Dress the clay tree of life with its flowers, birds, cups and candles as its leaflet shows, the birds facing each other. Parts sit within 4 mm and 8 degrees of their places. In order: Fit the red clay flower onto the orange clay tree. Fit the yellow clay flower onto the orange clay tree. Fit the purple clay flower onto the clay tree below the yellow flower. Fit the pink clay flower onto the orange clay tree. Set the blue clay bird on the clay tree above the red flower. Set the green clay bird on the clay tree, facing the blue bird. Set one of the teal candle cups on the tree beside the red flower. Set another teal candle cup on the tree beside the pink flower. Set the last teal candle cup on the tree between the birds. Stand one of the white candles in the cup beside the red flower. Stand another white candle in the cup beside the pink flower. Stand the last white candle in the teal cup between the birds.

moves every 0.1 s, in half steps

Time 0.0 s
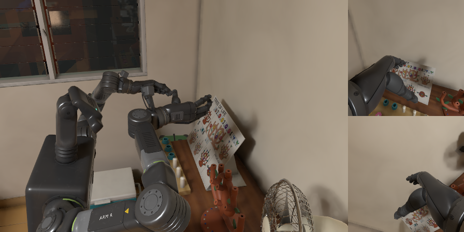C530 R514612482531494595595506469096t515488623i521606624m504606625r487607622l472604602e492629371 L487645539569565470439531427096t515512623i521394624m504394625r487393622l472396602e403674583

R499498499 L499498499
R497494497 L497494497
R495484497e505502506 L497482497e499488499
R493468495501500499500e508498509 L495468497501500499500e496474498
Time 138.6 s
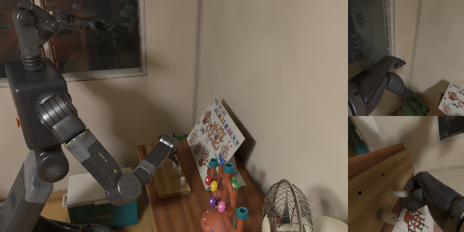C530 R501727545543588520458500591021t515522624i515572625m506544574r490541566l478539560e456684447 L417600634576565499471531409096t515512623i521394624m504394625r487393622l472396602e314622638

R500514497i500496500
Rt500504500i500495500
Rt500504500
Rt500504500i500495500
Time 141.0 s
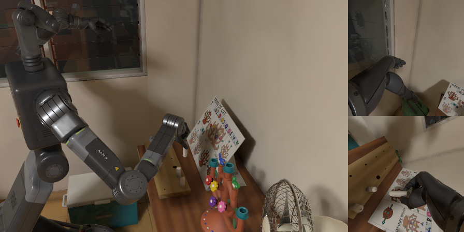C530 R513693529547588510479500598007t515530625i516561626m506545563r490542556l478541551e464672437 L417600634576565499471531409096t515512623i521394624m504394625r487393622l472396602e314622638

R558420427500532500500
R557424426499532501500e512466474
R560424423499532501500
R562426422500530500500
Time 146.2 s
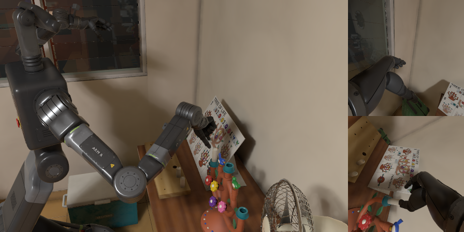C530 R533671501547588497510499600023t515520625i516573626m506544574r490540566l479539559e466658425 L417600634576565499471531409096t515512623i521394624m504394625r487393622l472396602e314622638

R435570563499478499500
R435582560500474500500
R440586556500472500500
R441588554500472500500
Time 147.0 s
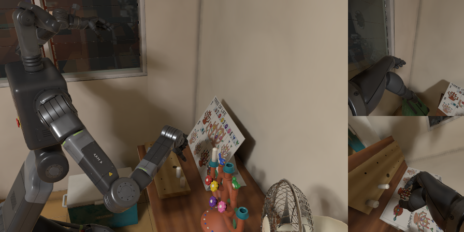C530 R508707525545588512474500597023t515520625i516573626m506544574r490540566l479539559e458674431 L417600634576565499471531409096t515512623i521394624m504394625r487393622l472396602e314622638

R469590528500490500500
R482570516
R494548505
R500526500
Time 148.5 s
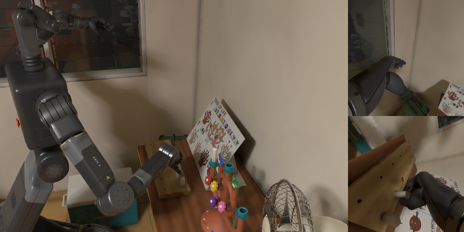C530 R505728528545588513472500596011t515527625i516563625m506544574r490540566l479539559e452682434 L417600634576565499471531409096t515512623i521394624m504394625r487393622l472396602e314622638

Rt500505500
Rt500505500i500495500
Rt500503499i500496499
Rt501507498i501492497m500500498r500501498l500501498
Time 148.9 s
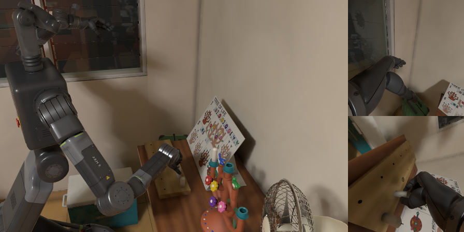C530 R505728528545588513472500596008t515529625i515561626m506544574r490540566l479539559e452682435 L417600634576565499471531409096t515512623i521394624m504394625r487393622l472396602e314622638

Rt501508497i502491496m500500497r500500497l501500497
Rt501511497i502490497m500500497r500500497l501501497
Rm500500497r500500497l501501498
Rm500500497r500500497l501500498
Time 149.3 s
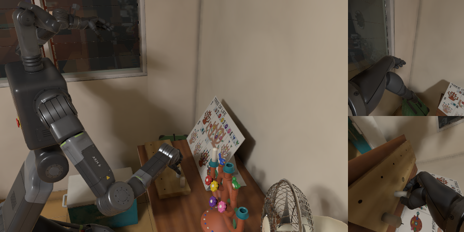C530 R505728528545588513472500596007t515530624i516560626m507544570r490540562l479540556e452682435 L417600634576565499471531409096t515512623i521394624m504394625r487393622l472396602e314622638

Rt501510498m500500497r500500497l500500498
hold
R501490499m500500497r500501497l500500498
R501472499
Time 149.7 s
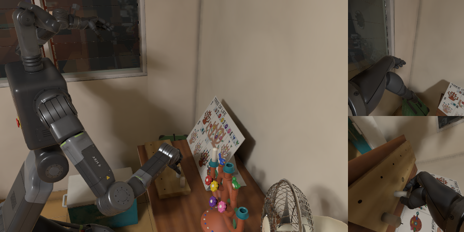C530 R505727528545588513472500596007t515530625i516560626m507544567r490541559l479540553e452682434 L417600634576565499471531409096t515512623i521394624m504394625r487393622l472396602e314622638

R501456499m500500497r500501498l500501498
R501448499
R498440489m500500497r499501498
R495426473500504500500
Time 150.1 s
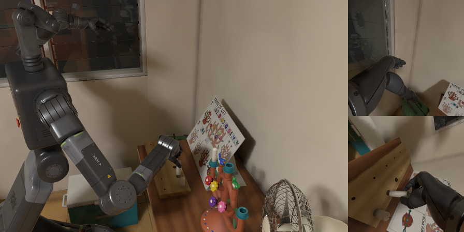C530 R505716527545588513472500596007t515530625i516560626m507544564r490542557l478541552e454679432 L417600634576565499471531409096t515512623i521394624m504394625r487393622l472396602e314622638

R493418450500510500500m500501498r500501499l500501499
R494416433501518501500e492460440
R496420420500524503500
R502424415499528501500
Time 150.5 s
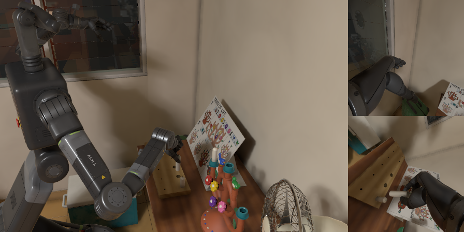C530 R504700513546589507485500599008t515530625i516560626m507545562r490542556l478542551e453671421 L417600634576565499471531409096t515512623i521394624m504394625r487393622l472396602e314622638

R510428411500530500500
R517432410500534500500
R521436409500536500500e475434439
R527440410499538501500e475440447
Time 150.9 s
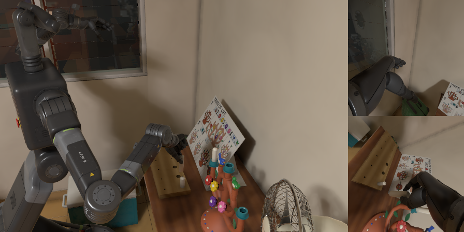C530 R506688497547588498505499600008t515530625i516560626m507545562r490542556l478542551e449658407 L417600634576565499471531409096t515512623i521394624m504394625r487393622l472396602e314622638

R531444408499538501500e473450457
R537446409497540500500e474466467
R542450409499540499500e474492483
R548452409500542500500e481500490
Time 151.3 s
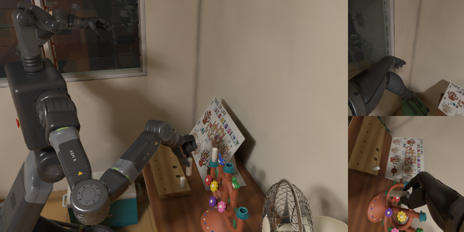C530 R514676477544588485534499594008t515530625i516560626m507545562r490542556l478542551e444651400 L417600634576565499471531409096t515512623i521394624m504394625r487393622l472396602e314622638

R555456408499540501500e490500495
R558460409499540501500e500494497
R562466410497538500500
R568470411497536500500
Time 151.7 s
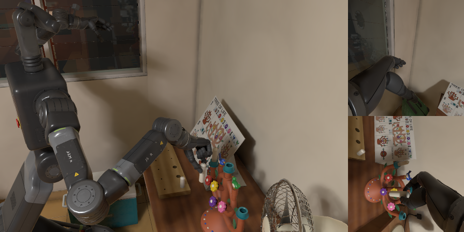C530 R525669458538589473558500582008t515530625i516560626m507545562r490542556l478542551e443650399 L417600634576565499471531410096t515512623i521394624m504394625r487393622l472396602e314622637

R573472414499534499500
R576478417500530500500
R581486420500526500500
R586494422497520500500
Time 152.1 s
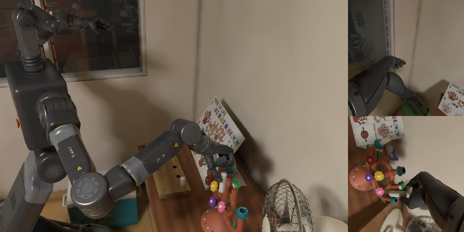C530 R539665443532589467571500570008t515530625i516560626m507545562r490542556l478542551e447644399 L417600634576565499471531410096t515512623i521394624m504394625r487393622l472396602e314622637

R582508433499514499500
R573520444
R556532461t502510497r499501499e519472507
R532536479499500499500e514504509
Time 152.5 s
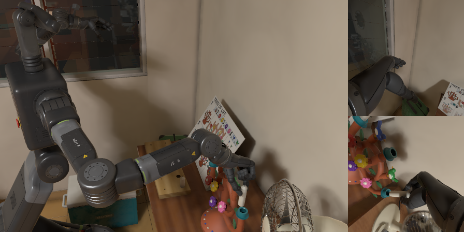C530 R554669431530589465576500565008t515530624i516560626m507545562r490543556l478542551e451634400 L417600634576565499471531410096t515512623i521394624m504394625r487393622l472396602e314622637

R514532495e505526509
R504518502e501516504
hold
hold
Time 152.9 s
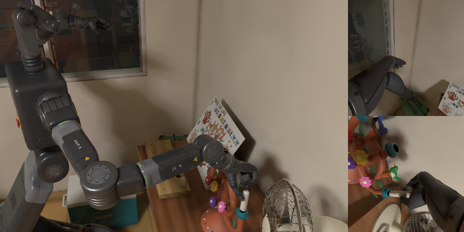C530 R555672430530588464576500565008t516530624i516560626m507545562r490543556l478542551e452637401 L417600634576565499471531410096t515512623i521394624m504394625r487393622l472396602e314622638

hold
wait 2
R501498504
hold
hold
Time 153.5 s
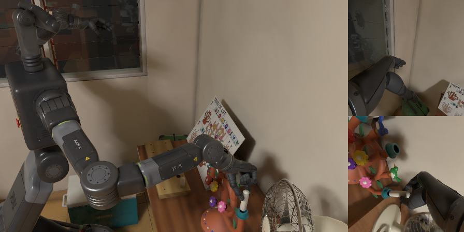C530 R555672431531588465576500565008t516530624i516560626m507545562r490543556l478542551e452637401 L417600634576565499471531410096t515512623i521394624m504394625r487393622l472396602e314622638

hold
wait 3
R500504503500500497500
R500508503
R500514503
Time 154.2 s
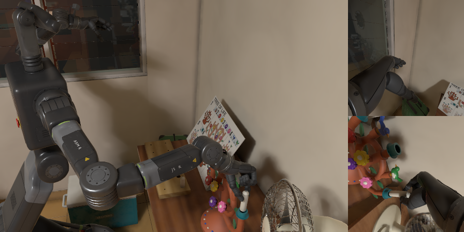C530 R555674431532588465576499565008t516530624i516560626m507545562r490543556l478542551e452637401 L417600634576565499471531410096t515512623i521394624m504394625r487393622l472396602e314622638

R501514501499500499500
hold
hold
hold
hold
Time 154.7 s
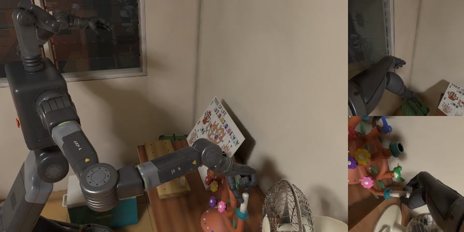C530 R555676431532588464576499565008t516530624i516560626m507545562r490543556l478542551e452638401 L417600634576565499471531410096t515512623i521394624m504394625r487393622l472396602e314622638

R499504501
R499510501
R500514503
R501514501
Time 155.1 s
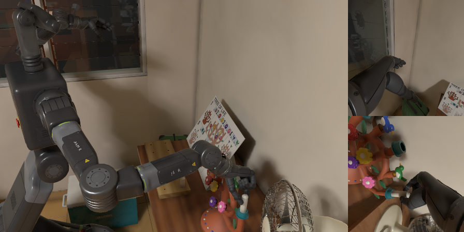C530 R555678431532588464576499565008t516530624i516560626m507545562r490543556l478542551e451639401 L417600634576565499471531410096t515512623i521394624m504394625r487393622l472396602e314622638

R501512501
R501510501
hold
hold
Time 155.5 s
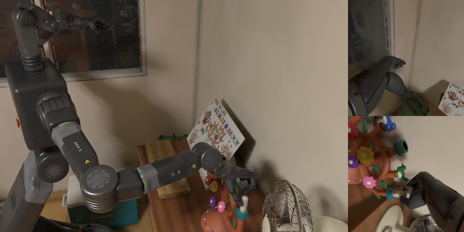C530 R555679431532588464576499565008t516530624i516560626m507545562r490543556l478542551e451640401 L417600634576565499471531410096t515512623i521394624m504394625r487393622l472396602e314622638

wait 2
R500500500t501505499i501495498
Rt501500500i500499500
Rt500499500i500501500
Rt500498500i500502500
Rt500498500i500502500
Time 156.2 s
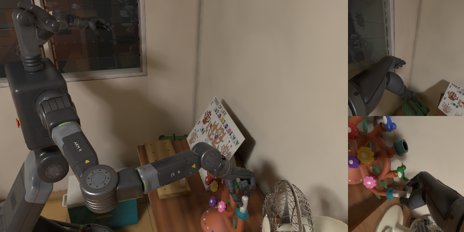C530 R555679431532588464576499565010t515528624i516562626m507545562r490543556l478542551e451640401 L417600634576565499471531410096t515512623i521394624m504394625r487393622l472396602e314622638

R501498501t500497500i500503500
Rt500493500i499509500m500499504r500499504l501498502
Rt500495500r500499503l500499503
R499496501t500502500i499502500m500500506r500498507l501498506
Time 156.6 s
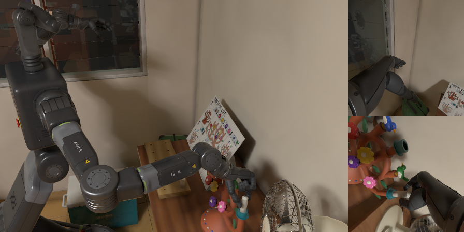C530 R555679431532588464576499565019t515522624i516569626m507544565r490542558l478540553e451640401 L417600634576565499471531410096t515512623i521394624m504394625r487393622l472396602e314622638

R500482503t500498500i500503500m500500506r500499504l500500504
R500464503i500503500m499500506l500500502
R496450504m500500502r500500502l500500502
R487446506m500500502
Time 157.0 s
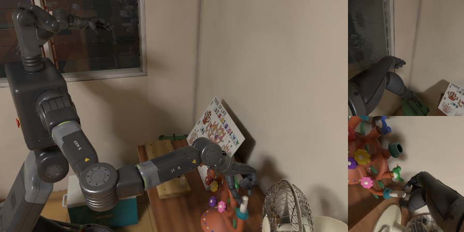C530 R555675431532588464576499565022t515522624i515572626m506544572r490541562l478540556e451637401 L417600634576565499471531410096t515512623i521394624m504394625r487393622l472396602e314622638

R466460516500496500500m500500502r500500502e482516492
R445476525500492500500r500500502l501500501
R424492532501488501500
R415504543499482501500m500499501l501500501
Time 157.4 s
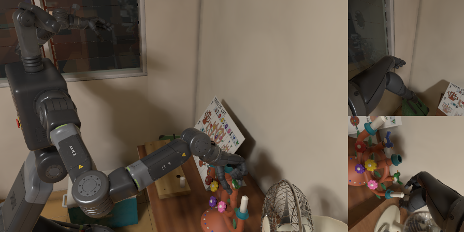C530 R545668435534588466572498569023t515521624i515573626m506544573r490541565l479540559e446645399 L417600634576565499471531409096t515512623i521394624m504394625r487393622l472396602e314622637

R411518557499474501500l500499501
R415532573499468501500
R421538580500466503500
R432546587500462503500
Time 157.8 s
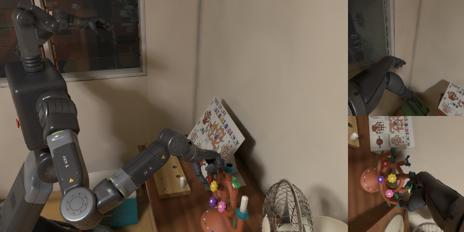C530 R528673448540588473557499582023t515521624i515573626m506543574r490541566l478539560e437657400 L417600634576565499471531410096t515512623i521394624m504394625r487393622l472396602e314622637

R442548589500460503500
R450552592500460503500
R459552592501460501500
R467556596501458501500
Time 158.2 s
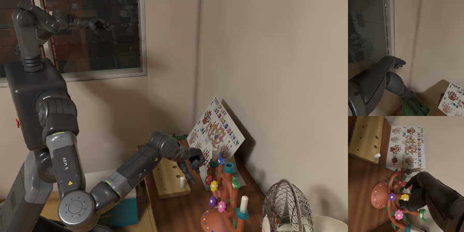C530 R517683466545588484534500594023t515521624i515573626m506543574r490541566l478539560e435660400 L417600634576565499471531410096t515512623i521394624m504394625r487393622l472396602e314622637

R473558596501460501500
R480558598501460501500
R483560598501462501500
R488562598501464501500
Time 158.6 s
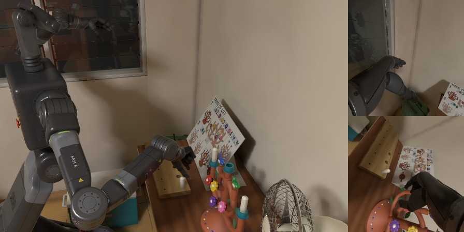C530 R512694485547588496507500600023t515521624i515573626m506543574r490541566l478539560e442660404 L417600634576565499471531409096t515512623i521394624m504394625r487393622l472396602e314622637

R490564597501468501500
R493568594501474501500
R493572586501480501500
R494574572501488501500
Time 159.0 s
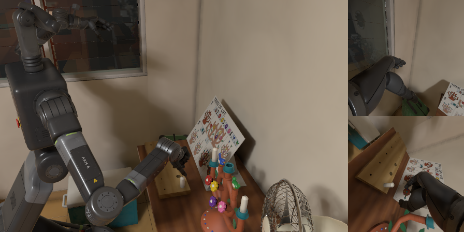C530 R510708504546589505489500599023t515521624i515573626m506543574r490541566l478539560e448671416 L417600634576565499471531409096t515512623i521394624m504394625r487393622l472396602e314622637

R495570555
R495556531501498499500e488536535
R498540513
R500520503
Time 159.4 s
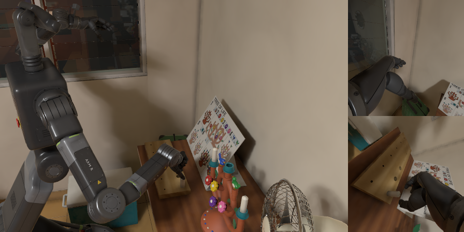C530 R509720511545589507486500599023t515521624i515573626m506543574r490541566l478539560e447678424 L417600634576565499471531409096t515512623i521394624m504394625r487393622l472396602e314622638

R501508499
R501500499
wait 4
R501498499
hold
hold
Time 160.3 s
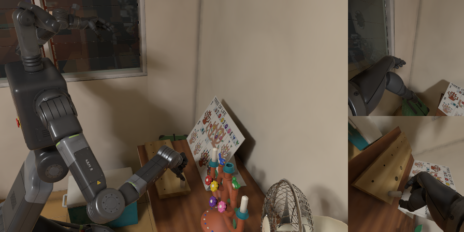C530 R509721511546589507486500599023t515521624i515573626m506543574r490541566l478539560e446679424 L417600634576565499471531409096t515512623i521394624m504394625r487393622l472396602e314622638

R501500499
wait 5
R501520499t500504500i500494500
R501538499499500501500t500505500i500493500
R500542500t500505500i500493499
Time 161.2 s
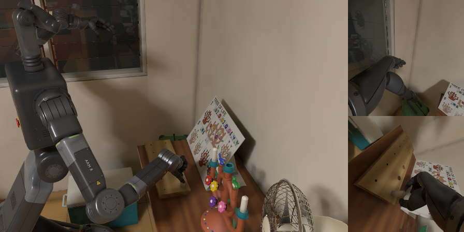C530 R509726511545589506486500599016t515524624i515568626m506543574r490541566l478539560e446679424 L417600634576565499471531409096t515512623i521394624m504394625r487393622l472396602e314622638

R500528500t500504500i500493499
R500516500t500504500i500494500
Rt500504500
Rt499504500i500495500
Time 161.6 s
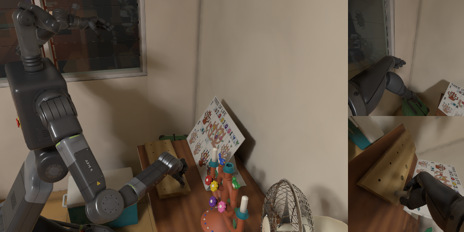C530 R509728511545589506486500599009t515529625i515562626m506543574r490541566l478539560e445680425 L417600634576565499471531409096t515512623i521394624m504394625r487393622l472396602e314622638

Rt500505500i501494500
Rt500502499i501496499
Rt501507498i501493497m500500498r500500499l501501498
Rt501509497i501491496m500500497r500500497
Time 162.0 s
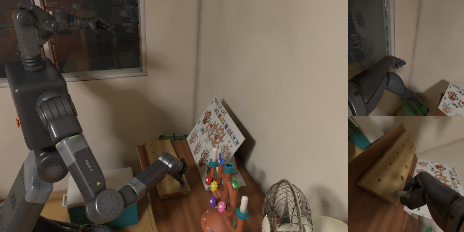C530 R509728511545589506486500599007t515529624i516560625m506543573r490541565l479539559e445680425 L417600634576565499471531409096t515512623i521394624m504394625r487393622l472396602e314622638

Ri501492497m500500497l501501497
Rt501510498i501492498m500500497r500500497
Rm500500497r500500497l501500498
Ri501491498m500500497l500500498
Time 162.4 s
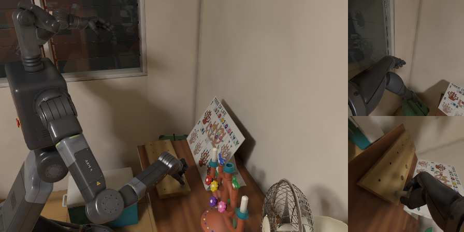C530 R509728511545589506486500599007t515530624i515560626m507543569r490541561l479540556e445680425 L417600634576565499471531409096t515512623i521394624m504394625r487393622l472396602e314622638

R501490499m500500497r500500497l500500498
R501474499
R501456499m500500497r500501497l500501498
R500448500
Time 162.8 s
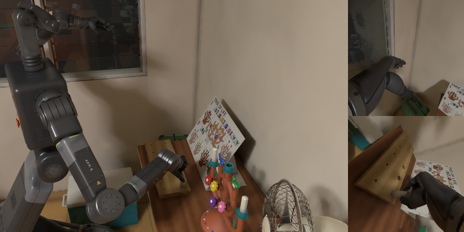C530 R509724511545589506486500599007t515530625i515560626m507544567r490541559l478540554e446679424 L417600634576565499471531409096t515512623i521394624m504394625r487393622l472396602e314622638

R500438494500502500500m500500497r500501498l500501498
R502424485500504500500
R505410469500508500500
R510404457500512500500m500501498r500501499l500501499e508460464
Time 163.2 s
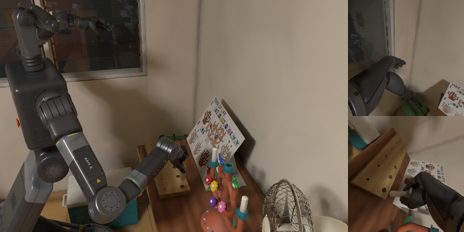C530 R509707507546589504490500599007t515530625i515560626m507544564r490542557l478541552e449673420 L417600634576565499471531409096t515512623i521394624m504394625r487393622l472396602e314622638

R515404447500516500500
R522404443500518500500
R526408442500520500500
R532410442500522500500
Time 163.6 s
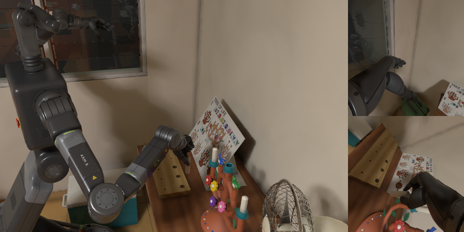C530 R513691497546589500501500600007t515530625i515560626m507545562r490542556l478542551e450664412 L417600634576565499471531409096t515512623i521394624m504394625r487393622l472396602e314622638

R536412441499524501500
R542410442499526501500
R547414442500524500500e515462490
R550416442500524500500e517462493
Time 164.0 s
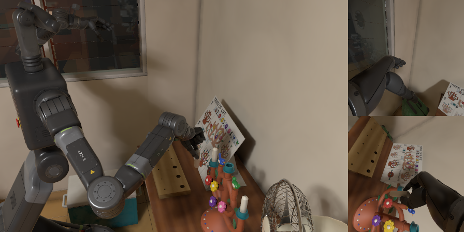C530 R522671483545589491519500598007t515530625i515560626m507545562r490542556l478542551e453654408 L417600634576565499471531409096t515512623i521394624m504394625r487393622l472396602e314622638

R554418444500522500500
R557418444500522500500
R563422444500520500500
R569426445499518499500
